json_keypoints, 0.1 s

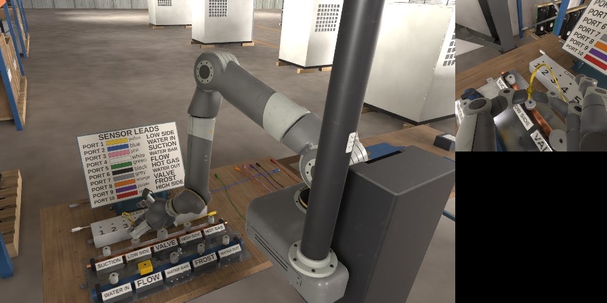R 561 344 140, 56 59 -58, 72 -69 -1, 6, tips 0 -18 159, 30 94 177, 0 11 162, -30 93 177. Base. Camera -363 541 898, 76 -47 -45, -51 -86 3
{"arm": {"points": [494.3, 272.9, 210.0, 552.1, 352.5, 140.1, 570.6, 334.8, 139.9], "thumb": [0.0, -17.7, 158.8], "index": [30.3, 93.7, 177.1], "middle": [0.0, 11.1, 161.6], "ring": [-30.3, 93.1, 177.4]}, "base": [0.0, 0.0, 0.000]}

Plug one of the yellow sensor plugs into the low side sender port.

{"arm": {"points": [494.0, 272.0, 202.2, 555.1, 350.1, 134.0, 569.5, 336.3, 134.0], "thumb": [0.0, -8.6, 153.7], "index": [30.3, 94.7, 176.1], "middle": [0.0, -3.8, 152.5], "ring": [-30.3, 94.1, 176.4]}}
